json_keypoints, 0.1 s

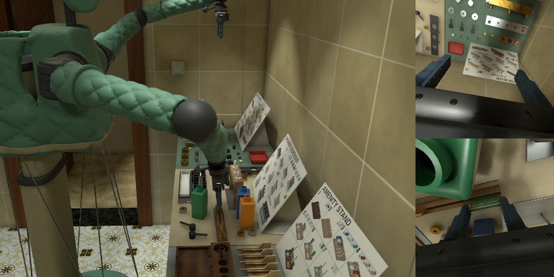R 625 -134 68, 7 0 -100, 0 100 0, 51. L 673 619 664, 0 0 -100, 0 100 0, 110. Base. Camera 516 -1446 835, 4 93 -35, 100 -4 1
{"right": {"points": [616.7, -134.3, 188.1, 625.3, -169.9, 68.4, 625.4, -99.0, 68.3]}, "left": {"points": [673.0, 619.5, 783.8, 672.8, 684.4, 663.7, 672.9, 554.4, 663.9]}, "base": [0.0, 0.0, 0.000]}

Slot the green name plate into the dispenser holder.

{"right": {"points": [627.1, -104.5, 209.0, 635.5, -135.3, 89.4, 635.6, -74.3, 89.2]}, "left": {"points": [672.5, 617.9, 784.6, 672.2, 683.0, 664.7, 672.3, 553.0, 664.6]}, "base": [0.0, 0.0, 0.001]}
